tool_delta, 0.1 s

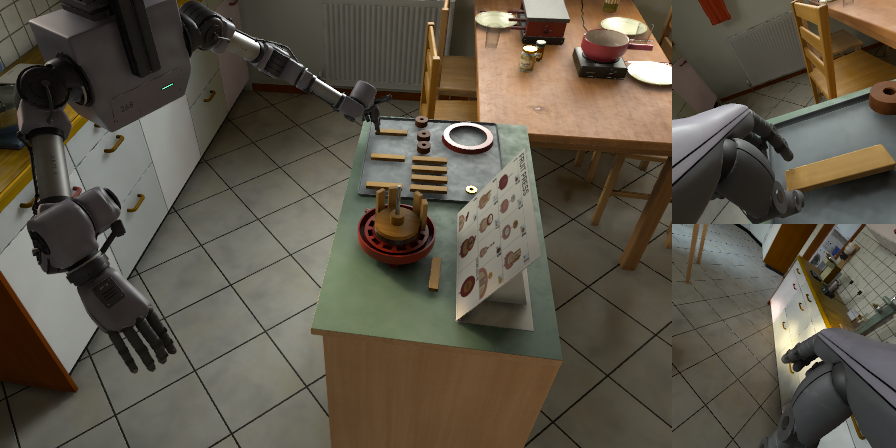R -347 747 548, 0 100 0, 78 0 -62, 96, tips 15 -12 123, 26 105 124, 5 106 125, -16 106 122, -40 102 103. L 122 1092 1729, 24 97 -2, 5 -4 -100, 20, tips 15 -22 125, 23 -71 126, 5 -43 74, -11 -40 66, -27 -37 59. Base. Camera 1929, -2 67 74, 100 3 0

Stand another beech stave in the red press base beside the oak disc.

R500500500 L500501502500500500497t500497500i499504500m500500499r500500500l500500500 B500500500
